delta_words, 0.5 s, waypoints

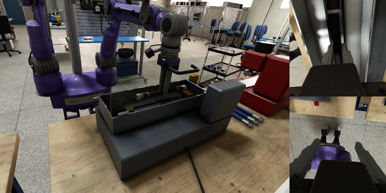R -273 -10 558, 0 100 0, -87 0 -50, 80. L 97 273 536, -1 100 0, 49 0 -87, 17. Camera 448, 4 50 87, 100 -8 0

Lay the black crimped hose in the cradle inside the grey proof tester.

R left 1 L down 11 tipaway 0 close 17
